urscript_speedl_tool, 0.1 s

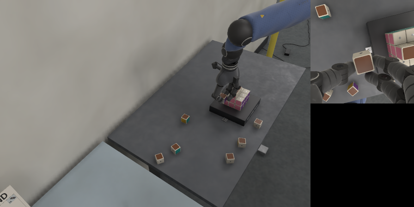R 243 836 875, 0 100 7, 82 -4 57, 19, tips 0 -22 176, 15 25 179, -15 15 176. Base. Camera 1013, -6 70 72, 100 8 0

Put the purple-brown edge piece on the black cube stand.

speedl(in_tool([-0.046, 0.254, 0.009, 0.00, 0.00, 0.00]), a=5)
rq_move(247)
set_thumb([0.000, 0.000, 0.000])
set_index([0.000, 0.000, 0.000])
set_middle([0.000, 0.000, 0.000])
set_base([0.000, 0.000, 0.00])
